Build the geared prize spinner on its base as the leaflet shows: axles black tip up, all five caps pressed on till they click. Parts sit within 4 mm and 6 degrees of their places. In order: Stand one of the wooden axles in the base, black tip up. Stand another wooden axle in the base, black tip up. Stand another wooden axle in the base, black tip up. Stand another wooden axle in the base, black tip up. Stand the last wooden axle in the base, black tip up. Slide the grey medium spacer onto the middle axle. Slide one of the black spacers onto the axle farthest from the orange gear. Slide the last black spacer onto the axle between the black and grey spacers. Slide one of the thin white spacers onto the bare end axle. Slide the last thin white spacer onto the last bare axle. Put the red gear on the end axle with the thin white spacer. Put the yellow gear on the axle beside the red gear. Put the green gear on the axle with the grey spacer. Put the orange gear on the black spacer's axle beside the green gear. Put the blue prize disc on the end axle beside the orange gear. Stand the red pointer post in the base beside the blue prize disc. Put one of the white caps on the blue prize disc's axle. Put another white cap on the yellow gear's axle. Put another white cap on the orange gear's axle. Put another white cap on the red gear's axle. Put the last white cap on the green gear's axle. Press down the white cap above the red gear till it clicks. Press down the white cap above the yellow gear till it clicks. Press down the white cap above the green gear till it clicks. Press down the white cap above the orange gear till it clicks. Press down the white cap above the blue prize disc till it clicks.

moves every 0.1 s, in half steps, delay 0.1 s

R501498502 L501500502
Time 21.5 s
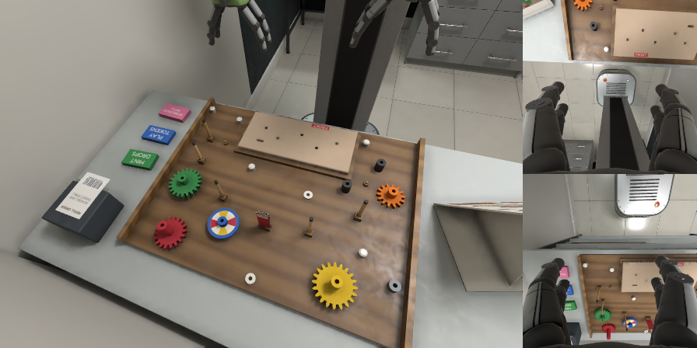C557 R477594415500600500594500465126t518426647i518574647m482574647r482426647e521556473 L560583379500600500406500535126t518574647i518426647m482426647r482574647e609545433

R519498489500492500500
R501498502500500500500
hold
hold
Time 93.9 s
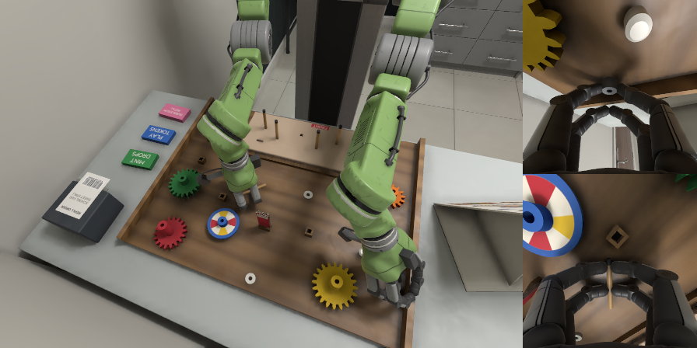C557 R475647328500600500464500593003t518490630i518509630m482509630r482490630e486591405 L552639268541582460570500572016t518515646i518483647m482493643r482506643e560584363

Ri500496498
Rm500495498
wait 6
R501500502
hold
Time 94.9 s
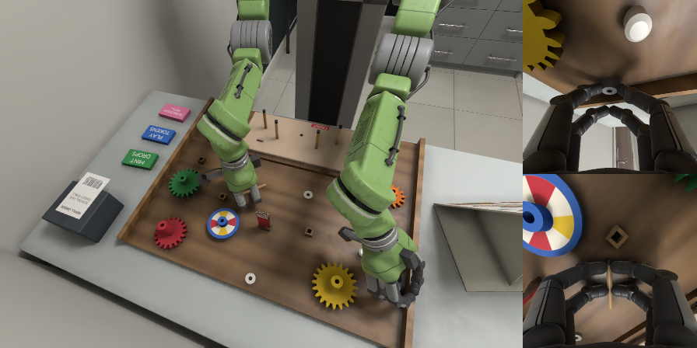C557 R475647328500600500464500593002t518490630i518508630m482509630r482490630e486591405 L552639268541582460570500572016t518515646i518483647m482493643r482506643e560584363

hold
hold
hold
R501476504499498506500
R506450508497496510500
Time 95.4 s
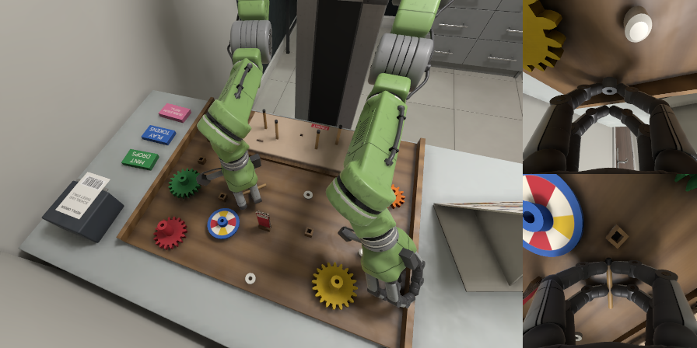C557 R475647328500600500464500593002t518490630i518509630m482509630r482491630e486591405 L552639268541582460570500572016t518515646i518483647m482493643r482506643e560584363

R520428520490492523500r500506497
R536422538485488536500t500503498i500495497m500494496r500507496
R549426551479484548500i500494497m500493496r500508496
R553438557474482555500t500504497i500493496m500492495r500509495
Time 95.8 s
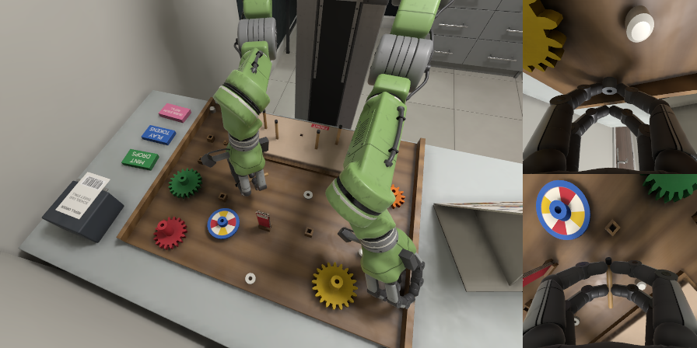C557 R478635332485599493460500591002t518490630i518509630m482509631r482490631e491593411 L552639268541582460570500572016t518515646i518483647m482493643r482506643e560584363

R555454559469480559500
R552462559467480560500
R552470559465480559500
R552474559462480559500
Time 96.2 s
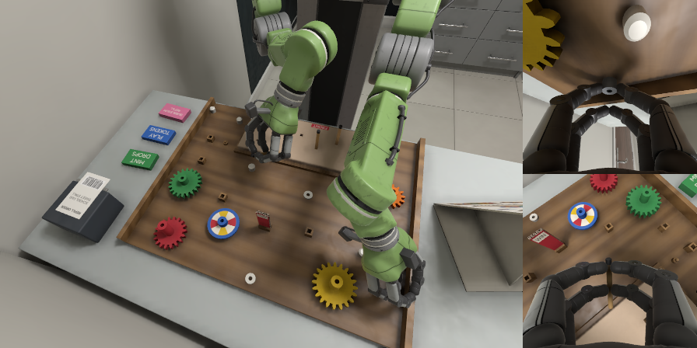C557 R488624343451582469447501585002t518490630i518509630m482509631r482490630e500601431 L552639268541582460570500572016t518515646i518483647m482493643r482506643e560584363

R555478559461478557500 L500498503
R556480561458478554500
R561488564456480551500
R564496565456480548500
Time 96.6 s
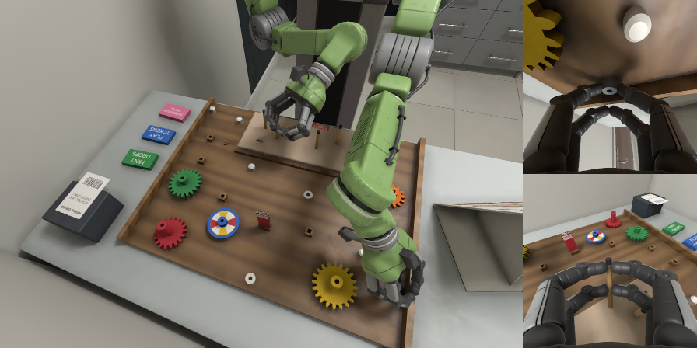C557 R498618354432546443436500576002t518490630i518509630m482509631r482490630e496607450 L552639268541582460570500572016t518515646i518483647m482493643r482506643e560584363

R564512562460482540500
R558528557467486533500
R540536540478490521500
R521538522488494511500
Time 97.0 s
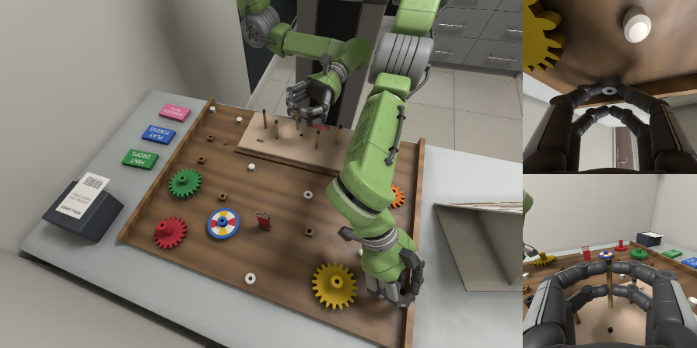C557 R511618366432508427427500568002t518490630i518509630m482509631r482490630e490608455 L552639268541582460570500572016t518515646i518483647m482493643r482506643e560584363

R509526508494498505500
hold
hold
hold
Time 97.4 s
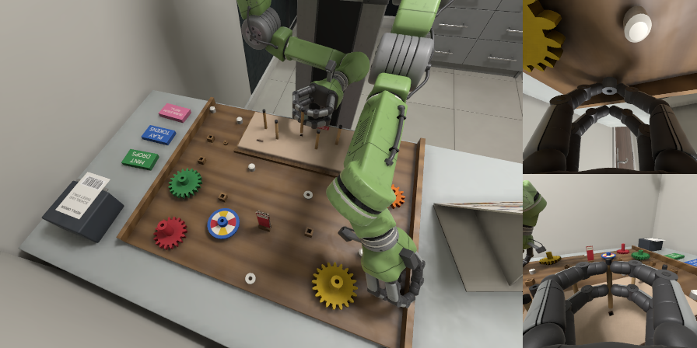C557 R514623368434500425425500566002t518490630i518509630m482509631r482490630e491609455 L552639268541582460570500572016t518515646i518483647m482493643r482506643e560584363

hold
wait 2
R500504503
R501510504500500497500
R501514504
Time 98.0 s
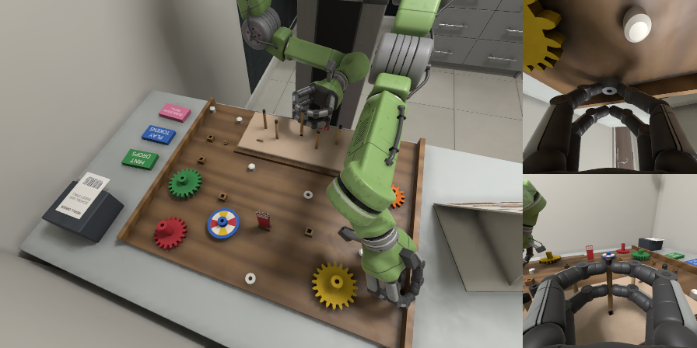C557 R514624368434500425425500566002t518490630i518509630m482509631r482490630e491609455 L552639268541582460570500572016t518515646i518483647m482493643r482506643e560584363

R500514503
R500512503
R500512503
hold
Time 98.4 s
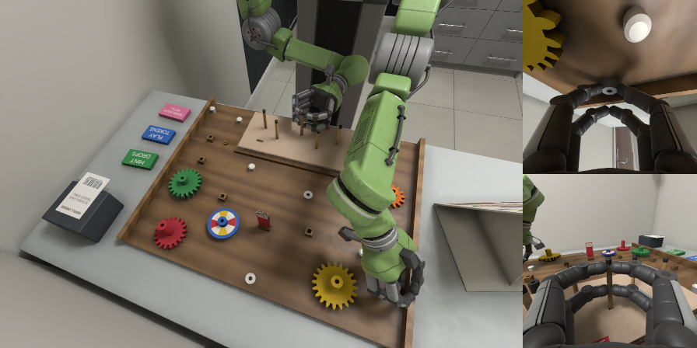C557 R514627369434501425425501566002t518490630i518509630m482509631r482490630e491609454 L552639268541582460570500572016t518515646i518483647m482493643r482506643e560584363

hold
hold
R500512503
R500522503
hold
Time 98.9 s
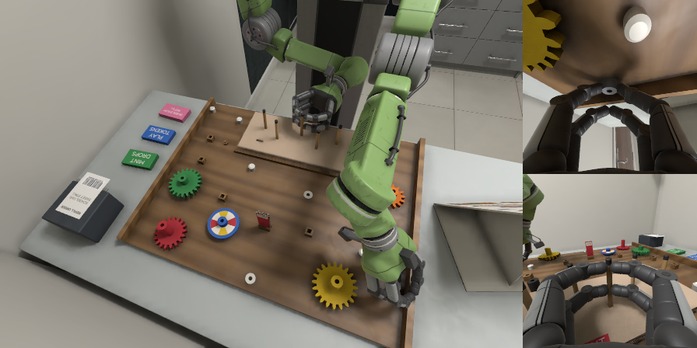C557 R514628369434501425425501566002t518490630i518509630m482509631r482490631e491609454 L552639268541582460570500572016t518515646i518483647m482493643r482506643e560584363

R500506500
hold
R500500503
hold
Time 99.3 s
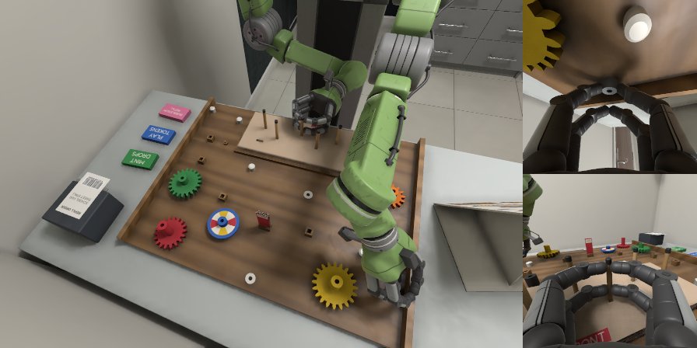C557 R514631368434501425425501566003t518490630i518509630m482509631r482490631e492609454 L552639268541582460570500572016t518515646i518483647m482493643r482506643e560584363

Rt500502498i500496498m500495497r500505497
Rt500501500i500499500m500499500r500501500
R501500502t500499500i500501500m500501500r500499500
Rt500498500i500502500m500502500r500498500 Lt500492497i500515494
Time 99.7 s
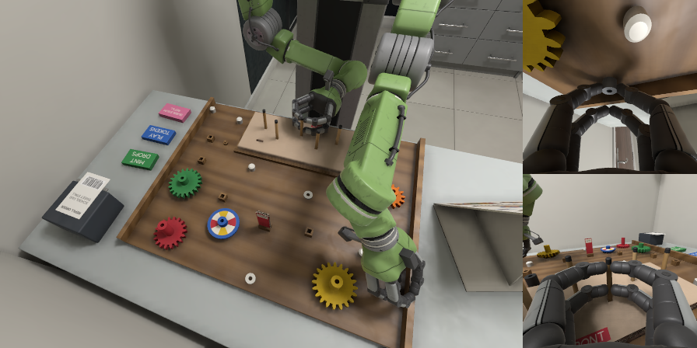C557 R514631369434501425425501566003t518490630i518509630m482509631r482490631e492609454 L552639268541582460570500572016t518515646i518483647m482493643r482506643e560584363

Rt500497500i500503500m500503500r500497500
R498500501t500496500i500504500m500504500r500496500
Rt500492500i500509500m500509500r500492500
Rt500488501i500514500m500514500r500488500
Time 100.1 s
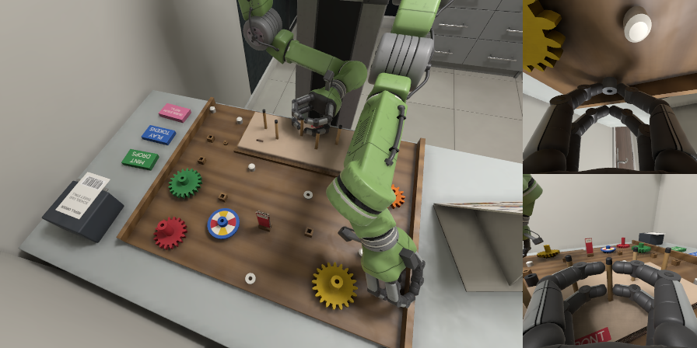C557 R514631368434501425425501566010t518486630i518512630m482512631r482487631e492610454 L552639268541582460570500572016t518515646i518484646m482493643r482506643e560584363

R500492503503500498500
R498478501510500493500r500493500
R492466496518500484500
R481460492529502473500
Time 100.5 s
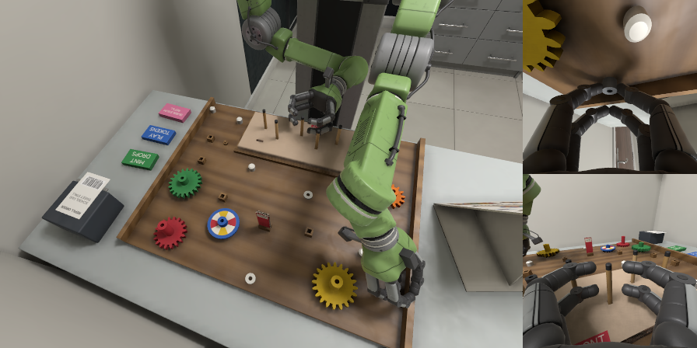C557 R513628368434507425425500566033t518475631i518525630m482525631r482476631e491609455 L552639268541582460570500572016t518515646i518484646m482493643r482506643e560584363

R475462486539502465500
R474466485544500462500
R474472485545500461500
R475476486544500459500
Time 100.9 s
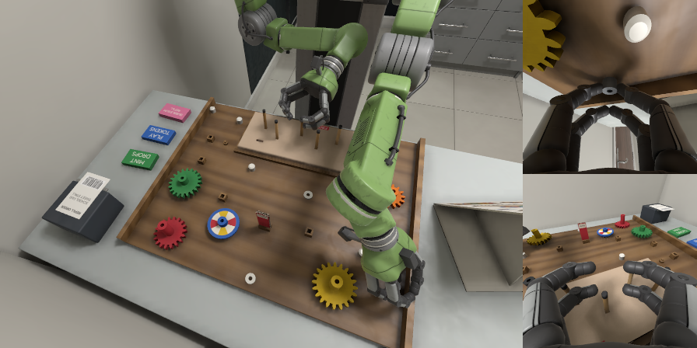C557 R508622365440543433426500567034t518475631i518525630m482525631r482475631e488607457 L552639268541582460570500572016t518515646i518484646m482493643r482506643e560584363

R478480487544500459500 L499488506
R478480487546500458500 L497468512
R478480487547500459500 L490450533499506498500
R478482487547500459500 L476442568499514498500e509540558
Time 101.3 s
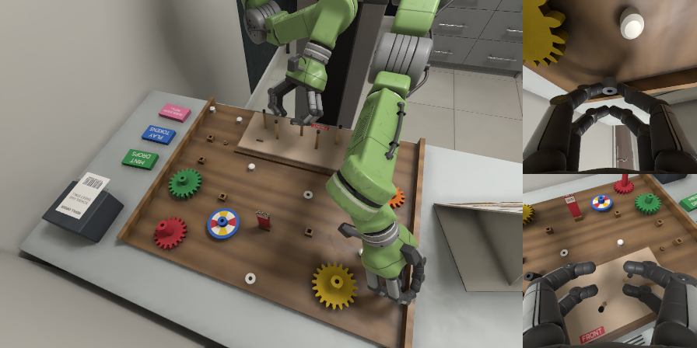C557 R504619363458577453426500567034t518475631i518525630m482525631r482475631e493604453 L552635270541582460570500571016t518515646i518484646m482493643r482506643e560585364

R481484484545510456500 L466444598500522500500e509554576
R482482483542528456500 L462450609500526500500
R483484480538546454500 L462460609502530499500
R484484475533564450500 L459464611502534499500
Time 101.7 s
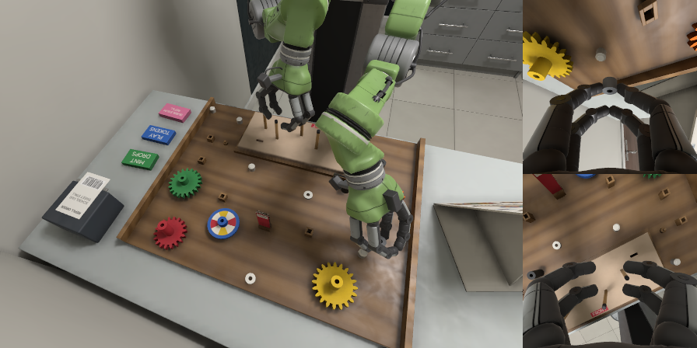C557 R500617360481597484435500576034t518475631i518525630m482525631r482475631e497594439 L545624289533582453581501559016t518515646i518484646m482493643r482506643e562594379

R482482473527576447500 L458464614502538499500
R479482473519582443500 L458466617502540499500
R475486474511584449500 L458468617502542499500
R473492471503582468500 L457470615502544499500
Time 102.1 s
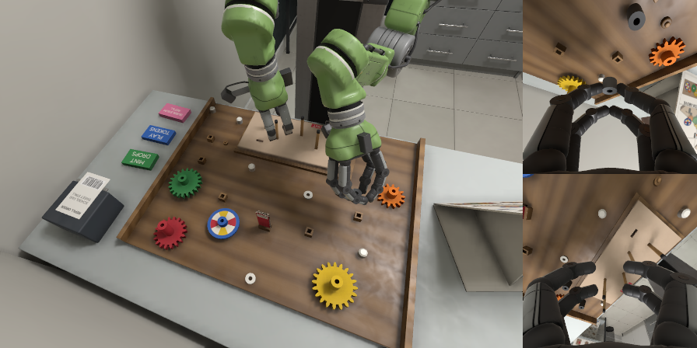C557 R497614354517599502484500599034t518475631i518525630m482525631r482475631e492576427 L536617311520582446594501535016t518515646i518484646m482493643r482506643e568600396

R473494471499582488500 L458472617502542499500
R473496471499582498500 L456474618502540499500
R467498470498582501500 L456476621502540499500
R463498468498582501500 L457480623502538499500
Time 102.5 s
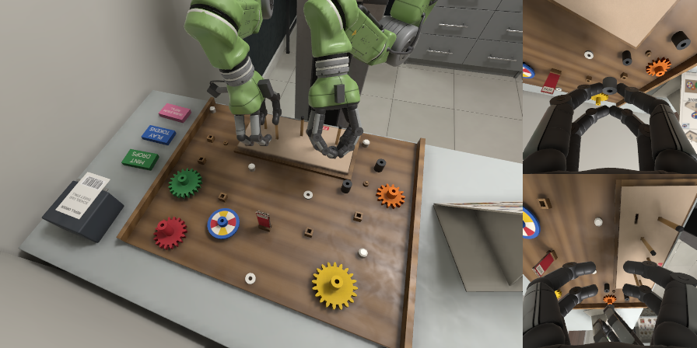C557 R491612348524597490542499591034t518475631i518525630m482525631r482475631e489575426 L526611335503582442600500506016t518515646i518484646m482493643r482506643e575602409

R461498469500580503500 L458484620501532502500
R459498469500580503500 L458490614501526502500
R454500469498578501500 L463494601503520500500
R451502469498570501500 L474502575502512499500
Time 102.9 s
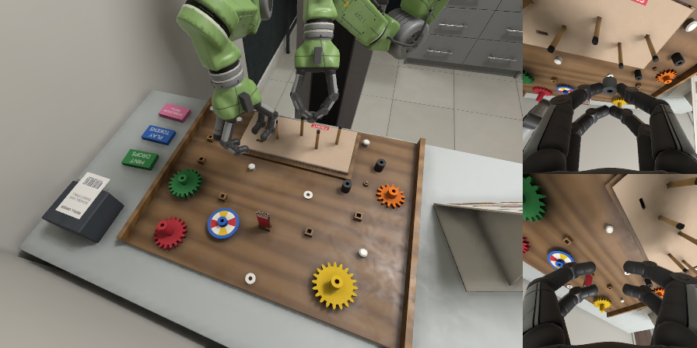C557 R482613340514597479585500553034t518475631i518525630m482525631r482475631e488575426 L517608359491582443599500484016t518515646i518484646m482493643r482506643e582602415

R455504471498558501500 L483506548502506499500
R465508477498542501500 L492506523
R476506485498526501500
R488502494498512501500
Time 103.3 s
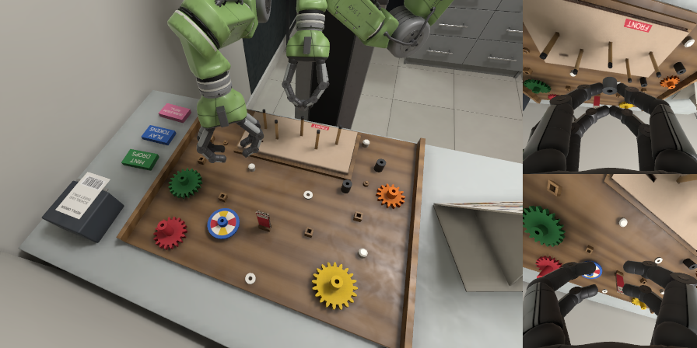C557 R473614335505597475598500518034t518475631i518525630m482525631r482475631e487575423 L514609367489582444598500480016t518515646i518484646m482493643r482506643e583601416

hold
hold
hold
hold
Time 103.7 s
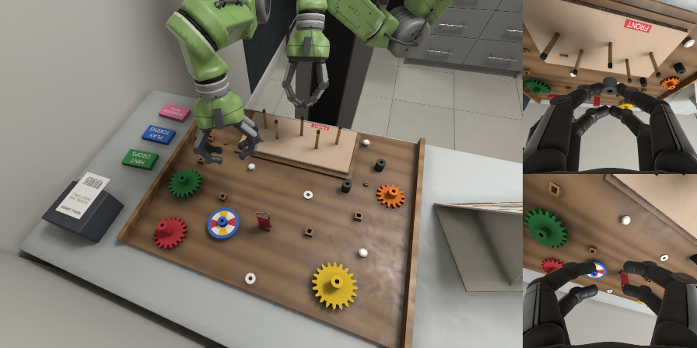C557 R472614334504597474599500515034t518475631i518525630m482525631r482475631e486575422 L514609367489582444598500480016t518515646i518484646m482493643r482506643e583601416

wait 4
R502498503
hold
hold
Re500502500 L502514503e512498503
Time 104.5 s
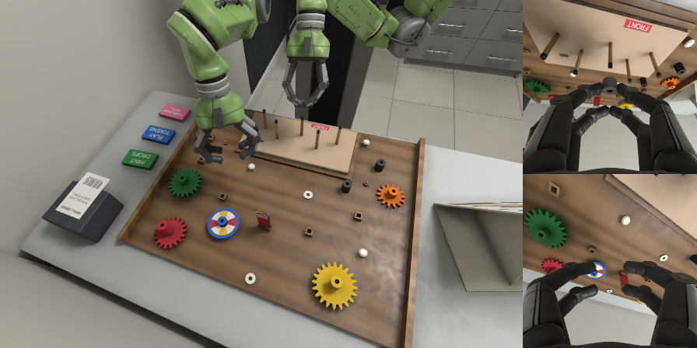C557 R472614334504597474599500515034t518475631i518525630m482525631r482475631e486575423 L514609367489582444598500480016t518515646i518484646m482493643r482506643e583601416

L502528506497500500500
L502532506
L502526503
L501520502
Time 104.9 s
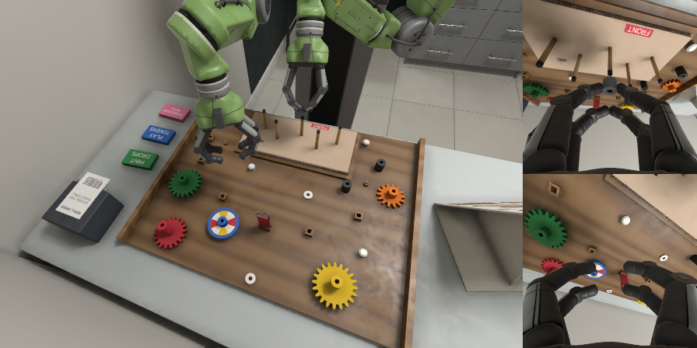C557 R472614334504597474599500515034t518475631i518525630m482525631r482475631e486575422 L514614367489581443598499480016t518515646i518484646m482493643r482506643e586602417

L500516500
hold
L501502502
hold
